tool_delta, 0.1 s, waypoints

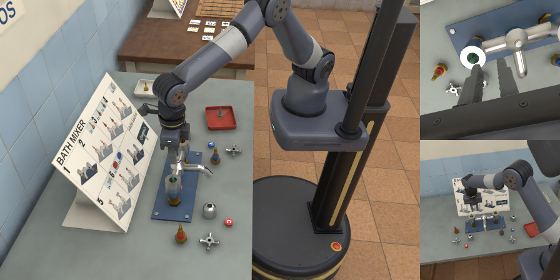R -86 738 764, 0 100 0, 10 0 100, 22. Base. Camera 1732, 1 66 75, 100 -2 0

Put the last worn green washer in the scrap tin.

R500471524500500500500 B500500500
